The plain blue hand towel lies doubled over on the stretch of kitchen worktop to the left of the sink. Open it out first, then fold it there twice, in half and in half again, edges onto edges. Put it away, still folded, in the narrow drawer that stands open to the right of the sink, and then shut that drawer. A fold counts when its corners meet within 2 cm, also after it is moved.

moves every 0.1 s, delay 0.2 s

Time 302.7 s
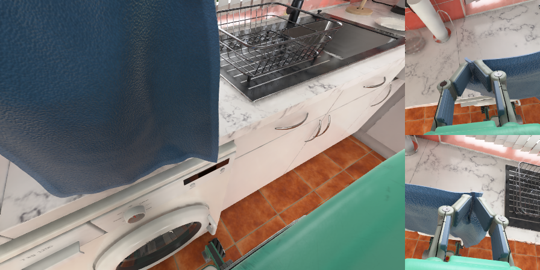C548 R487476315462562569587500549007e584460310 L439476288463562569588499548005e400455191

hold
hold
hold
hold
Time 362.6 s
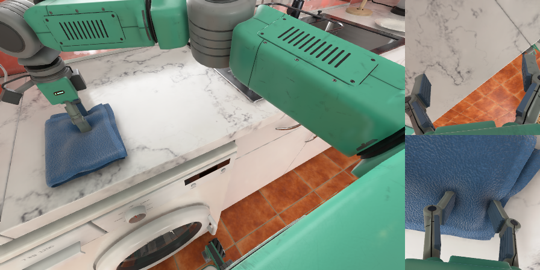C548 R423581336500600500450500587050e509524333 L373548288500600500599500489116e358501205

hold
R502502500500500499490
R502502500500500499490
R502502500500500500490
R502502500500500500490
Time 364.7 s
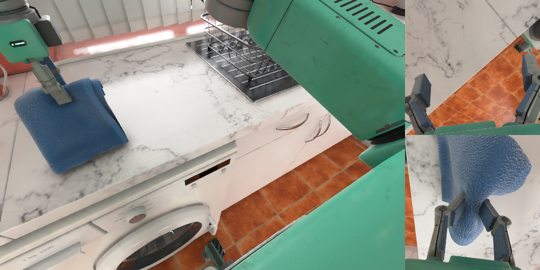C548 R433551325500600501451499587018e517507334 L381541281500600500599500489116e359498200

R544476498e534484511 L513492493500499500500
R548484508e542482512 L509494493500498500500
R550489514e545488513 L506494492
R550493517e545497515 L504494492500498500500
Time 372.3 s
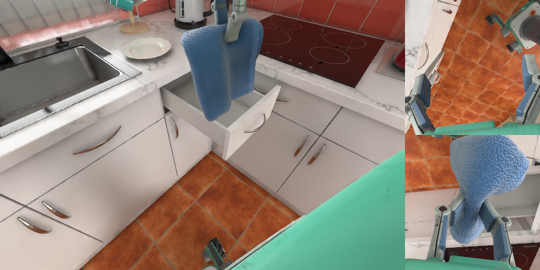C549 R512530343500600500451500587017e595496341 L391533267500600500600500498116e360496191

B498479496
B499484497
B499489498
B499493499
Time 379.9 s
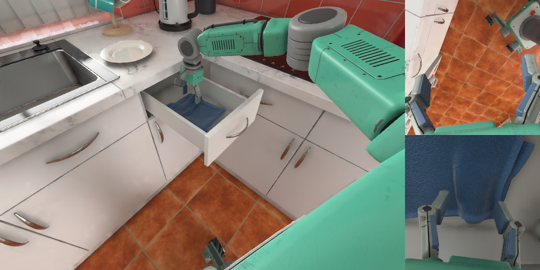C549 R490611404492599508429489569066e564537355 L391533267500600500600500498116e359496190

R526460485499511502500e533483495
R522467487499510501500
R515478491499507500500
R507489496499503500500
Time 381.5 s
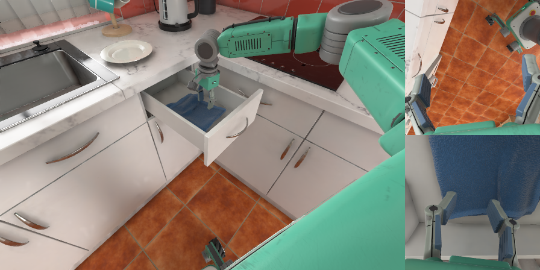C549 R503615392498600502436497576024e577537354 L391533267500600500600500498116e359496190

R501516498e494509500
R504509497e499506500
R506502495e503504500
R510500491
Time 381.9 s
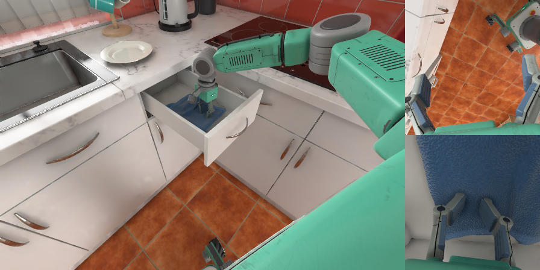C549 R504625391500600500435500576024e575541354 L391533267500600500600500498116e359496190

R514501488
R517500486
R519500484
R518500485
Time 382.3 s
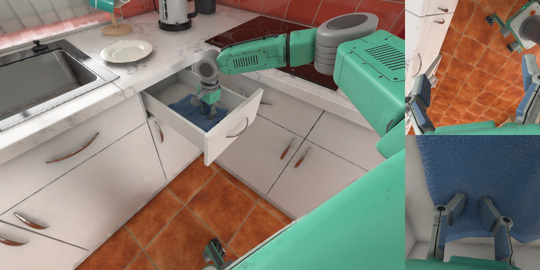C549 R508625388500600500435500576023e581540354 L391533267500600500600500498116e359496191

R515500487
R510497491
R505492495500500500508
R502481499e506495498
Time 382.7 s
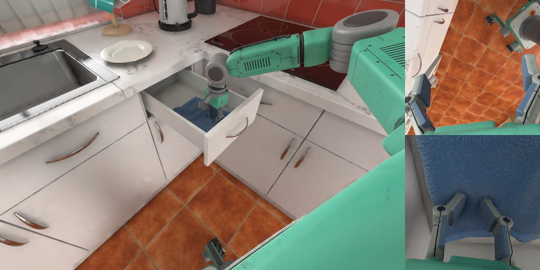C549 R514625383499600500435499576023e587538352 L391533267500600500600500498116e359496191

R500469500502500501520e508492497
R501456503503501503500
R502448505503503504521
R504444510503505505500
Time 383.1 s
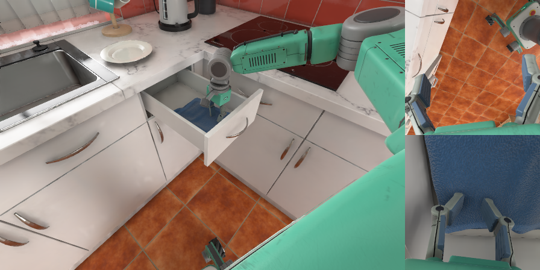C549 R514616382498600502435497576043e591535351 L391533267500600500600500498116e359496190

R505446513504507505510e514483494
R506454513503507505500e511488495
R505464510502506503500e506492497
R503479506501504502500e501494499
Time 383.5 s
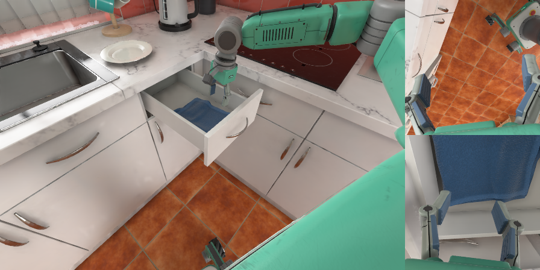C549 R515597386492599507441490580066e597528349 L391533267500600500600500498116e359496191

hold
hold
hold
hold
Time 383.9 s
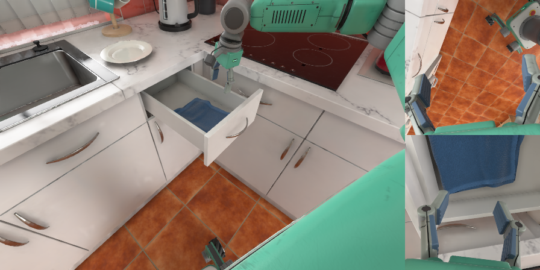C549 R517588389489599509446486583066e599525348 L391533267500600500600500498116e359496191

R507499489500507503494
R514499479500515506485
R523498470499522509500
R526497465499526511475
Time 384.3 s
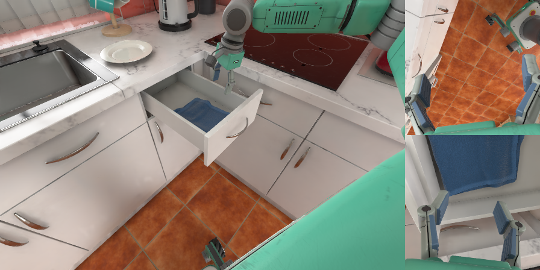C549 R519588385487599510455485588066e604525346 L391533267500600500600500498116e359496190

R528499462498529511500e547513473
R528499461498530512490
R528499462498529512500
R527499462498529512490
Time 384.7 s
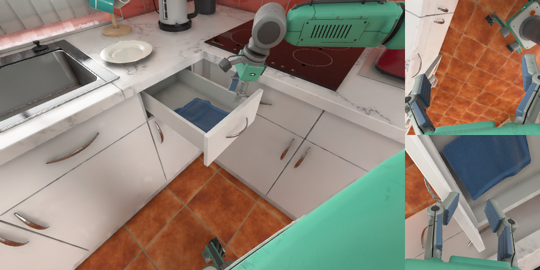C549 R530588371476596516495482598031e623530335 L391533267500600500600500498116e359496191

R526502464498529511500
R523508468498529511492
R519522474498524510500
R514534481498518509495
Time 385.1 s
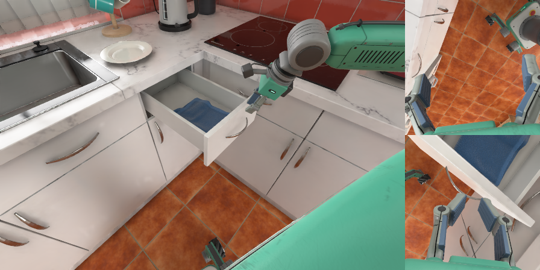C549 R539589358470592525533485593017e635534323 L391533268500600500600500498116e358496191

R509544488498514508500
R504548494498512507493
R501550498498511507500
R498547501498510507500
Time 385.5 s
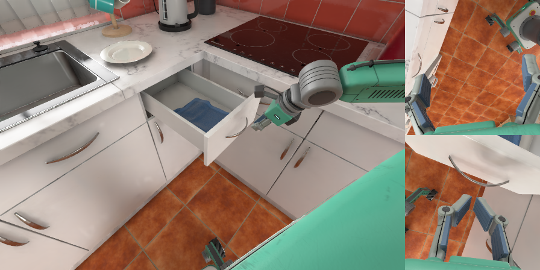C548 R544607352465588531559495581000e643539313 L391533268500600500600500498116e358496191

R491532507499507504500
R485516512
R487503510
hold
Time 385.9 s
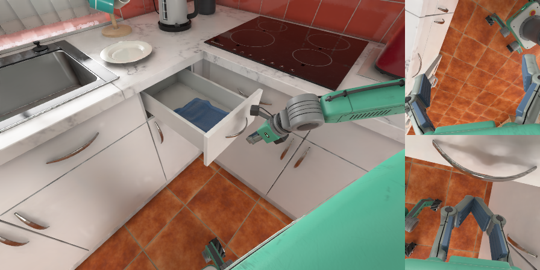C548 R542621354463587533567500575000e639540318 L391533268500600500600500498116e358496191

hold
R501498499
R499499501
R492499507
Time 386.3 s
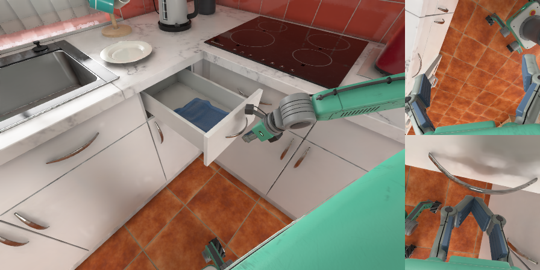C548 R540621355463587533567500575000e636540322 L391533268500600500600500498116e358496191

R483498514
R472498524e473500528
R463498532
R457497537
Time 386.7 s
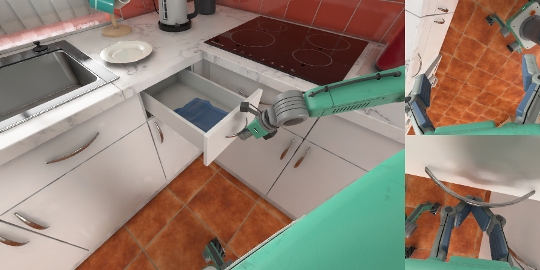C548 R536622359463587533567500575000e633540326 L391533268500600500600500498116e358496191

R457496537
R458496536
R459496536
R459496536e456500522
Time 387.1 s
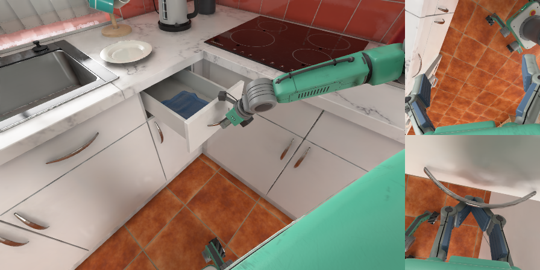C549 R519622374463587533567500575000e617539339 L391533268500600500600500498116e358496191

R459496536501500501500e456501519
R459496535e456503516
R460496535e454502514
R459496535e452504512
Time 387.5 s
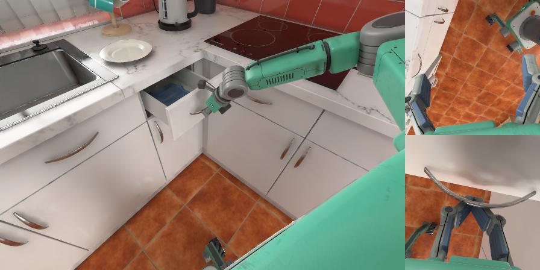C549 R501622391463587533567500575000e594538350 L391532268500600500600500498116e359496191

R459496535e451504509
R460496535e449510507
R461496534
R470497526
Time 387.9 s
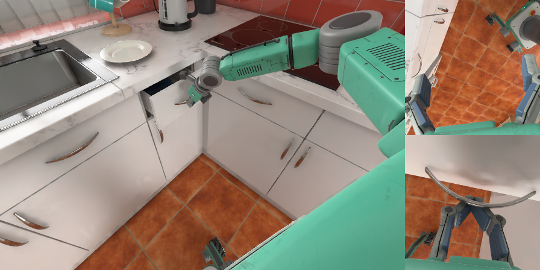C549 R484621405463587533566500575000e575541354 L391532267500600500600500498116e359496190

R481497516
R494498506
hold
R502499500
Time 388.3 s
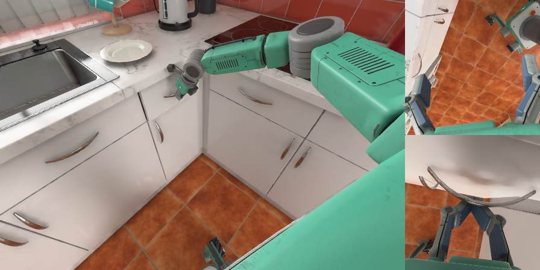C549 R475621413463587533566500575000e563543354 L391532267500600500600500498116e359496190

hold
hold
hold
hold
hold
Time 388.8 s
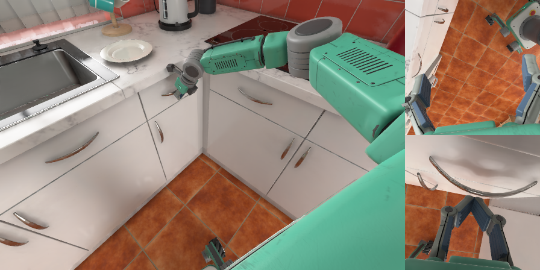C549 R475621414463587533567500575000e563543354 L391532267500600500600500498116e359496190

R502498499
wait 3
R500499500
R499499502
R497499503
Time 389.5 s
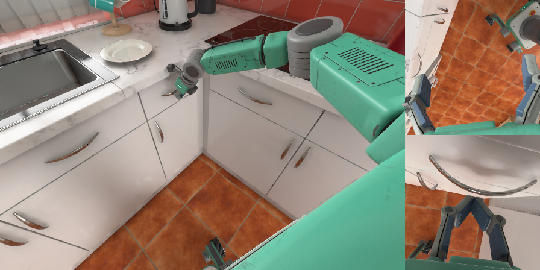C549 R475621414463587533567500575000e563543354 L391532267500600500600500498116e359496190

R496498503
R496498503
R496498503
R496498503
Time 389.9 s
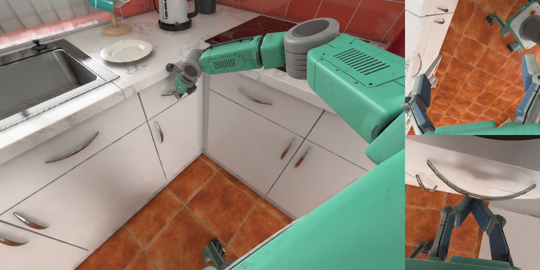C549 R473621415463587533567500575000e561543354 L391532267500600500600500498116e359496190

R496498503
R495497504
R494497506
R500499500500500500500
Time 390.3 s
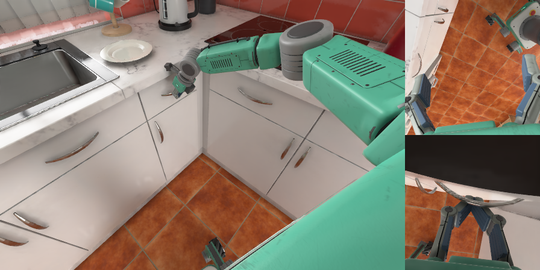C549 R472621416463587533567500575000e559544354 L391532267500600500600500498116e359496191

R501497499
R501497499500500500500
hold
hold
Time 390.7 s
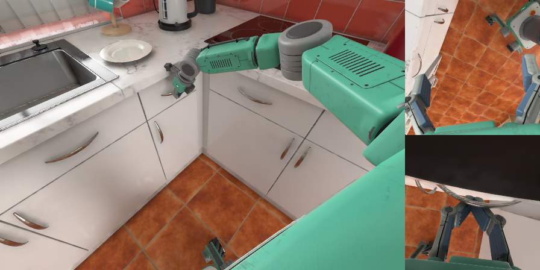C549 R472621416463587533567500575000e559544354 L391532267500600500600500498116e359496190

hold
R508496491
R518495483501500501510
R530494474500500500508e537487501
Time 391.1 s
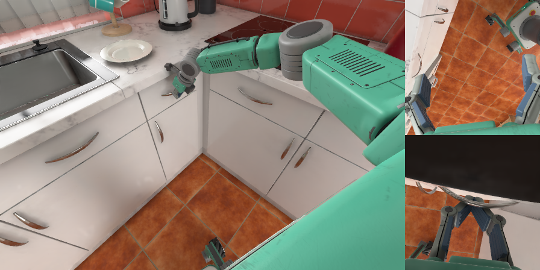C549 R472621416463587533567500575000e559544354 L391532267500600500600500498116e359496190

R536490468500500500540e545486499
R536482468500500500540e547486497
R535475469499500500540e544484494
R533469470499500500540
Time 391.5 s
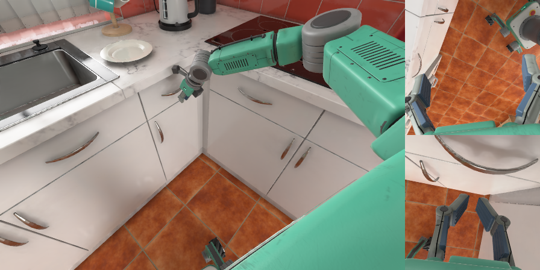C549 R484618405463586534567499575016e578536354 L391532267500600500600500498116e359496190

R531469472499499500540
R525474477499499500540
R518482484499500499540
R509491491500500499540
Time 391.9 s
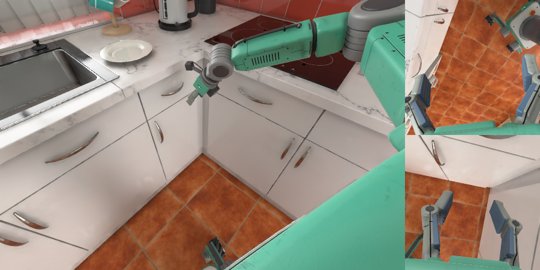C549 R495608395462586534567500575056e591531351 L391532267500600500600500498116e359496191

R503496497500500500538
hold
hold
hold
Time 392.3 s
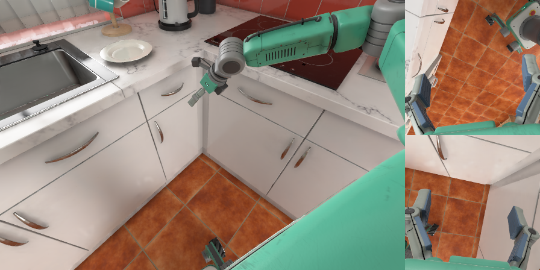C549 R500603391462586534567500575116e597528349 L391532267500600500600500498116e359496191

hold
hold
hold
R500498499
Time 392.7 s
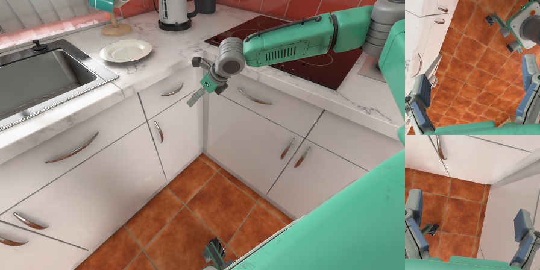C549 R500603391462586533566500575116e597528349 L391532267500600500600500498116e359496191

hold
hold
hold
hold
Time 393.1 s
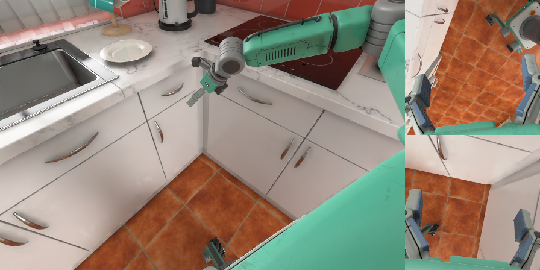C549 R500603391462586533566500575116e597528349 L391532267500600500600500498116e359496191

done
